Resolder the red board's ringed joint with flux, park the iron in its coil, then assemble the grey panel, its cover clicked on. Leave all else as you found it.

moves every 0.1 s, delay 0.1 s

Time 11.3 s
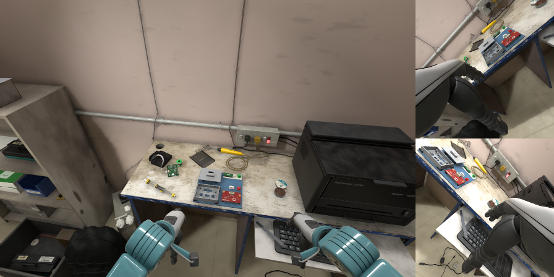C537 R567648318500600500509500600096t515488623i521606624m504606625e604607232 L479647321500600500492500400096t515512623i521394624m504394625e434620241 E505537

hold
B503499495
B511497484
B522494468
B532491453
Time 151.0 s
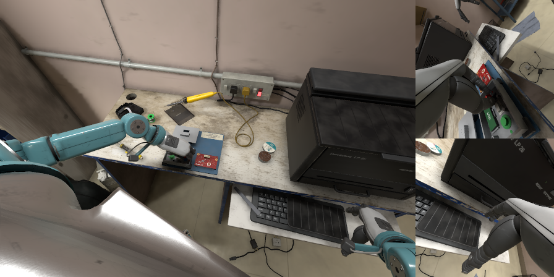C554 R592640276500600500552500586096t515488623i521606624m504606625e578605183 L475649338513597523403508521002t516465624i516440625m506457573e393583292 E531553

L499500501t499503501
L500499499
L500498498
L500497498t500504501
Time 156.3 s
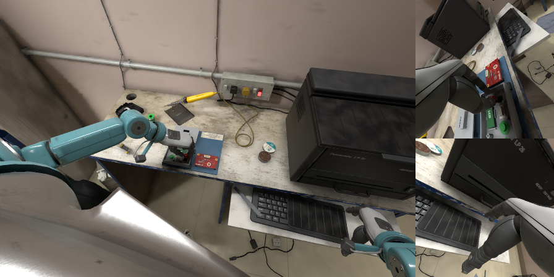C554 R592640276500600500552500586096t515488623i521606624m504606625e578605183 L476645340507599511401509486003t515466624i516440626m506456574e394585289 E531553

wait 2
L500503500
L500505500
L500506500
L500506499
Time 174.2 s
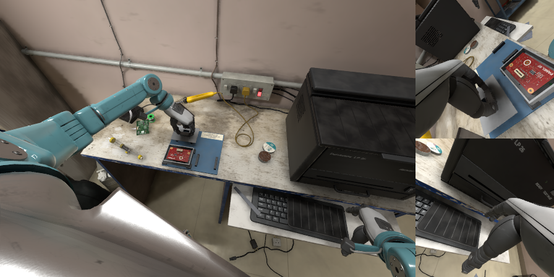C554 R592640276500600500552500586096t515488623i521606624m504606625e578605183 L473646364500600500402500519018t515477624i515431625m507457571e415585312 E531553

L499495499m500500497
L499491495m500500497
L498488489
L496490479m500500497
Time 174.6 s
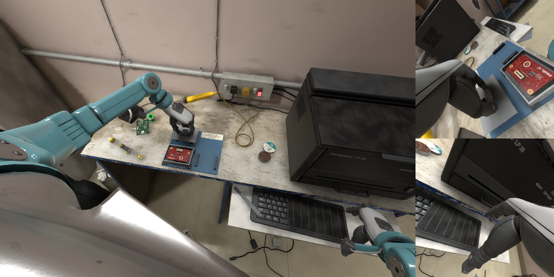C554 R592640275500600500552500586096t515488623i521606624m504606625e578605183 L473643362500600500402500519018t515477624i516431625m507457568e412584311 E531553

L494493471
L494497465m500500497
L494500463
L494503467
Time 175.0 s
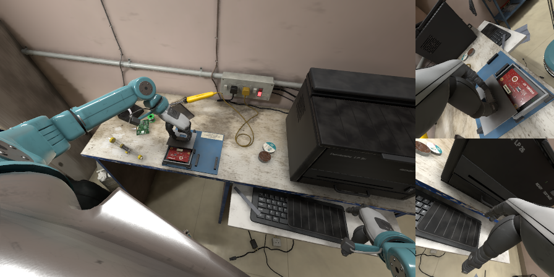C554 R592640276500600500552500586096t515488623i521606624m504606625e578605183 L471641352500600500402500519018t515477624i516431625m507456565e403583305 E531553

L495505473m500499499
L496505483
L498504492
L499502498
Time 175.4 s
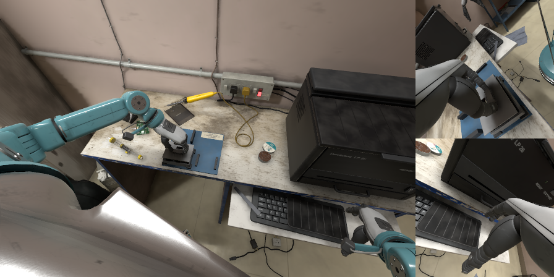C554 R592640276500600500552500586096t515488623i521606624m504606625e578605183 L469642340500600500402500519019t515477624i516431625m507456563e396581300 E531553

hold
hold
L501501500500499501500
L501502500e500497502
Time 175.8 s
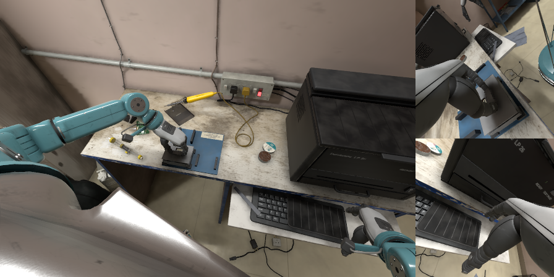C554 R592640276500600500552500586096t515488623i521606624m504606625e578605183 L469643340500600500402500519019t515477624i516431625m507456563e396581299 E531553

L501503500501499501500
L500504500
L500504500500499500500
L500503500
